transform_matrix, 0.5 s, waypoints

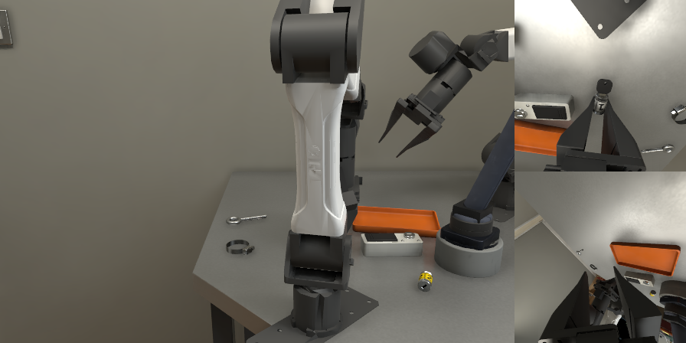R 233 -119 135, 32 62 -72, -75 -29 -59, 44. L 158 146 31, 2 -3 -100, 78 62 0, 18. Camera -308 710 392, 73 -62 -31, -65 -76 -3
right matrix: 0.576 -0.752 0.320 0.233 -0.727 -0.293 0.620 -0.119 -0.373 -0.590 -0.716 0.135; gripper: 0.044
left matrix: -0.620 0.784 0.023 0.158 0.783 0.621 -0.035 0.146 -0.041 -0.004 -0.999 0.031; gripper: 0.018

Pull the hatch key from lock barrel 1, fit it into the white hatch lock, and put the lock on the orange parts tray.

right matrix: 0.893 -0.348 0.285 0.205 -0.444 -0.574 0.689 -0.084 -0.076 -0.741 -0.667 0.162
left matrix: -0.840 0.543 -0.009 0.163 0.538 0.830 -0.150 0.114 -0.074 -0.131 -0.989 0.053; gripper: 0.008
